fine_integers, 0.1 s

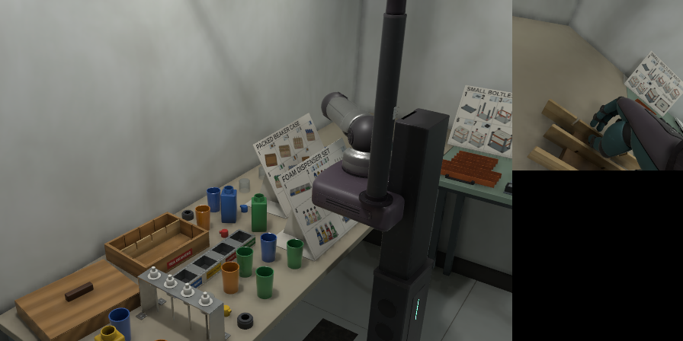R 356 -677 60, 1 -12 -99, 8 -99 12, 12, tips 15 33 124, 24 60 125, 6 60 125, -10 40 66, -22 39 60. Base. Camera -637 1313 1026, 59 -69 -43, -76 -65 0
35614,-67683,5953,30182,1229,34,1230,1536,3310,12441,2413,6044,12524,622,6037,12520,-992,4019,6578,-2156,3876,6006,0,0,0

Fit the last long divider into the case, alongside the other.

35647,-67642,5842,30163,1225,91,1228,1542,3300,12451,2427,6130,12548,621,6089,12544,-996,4007,6501,-2136,3869,6010,-16,0,-1
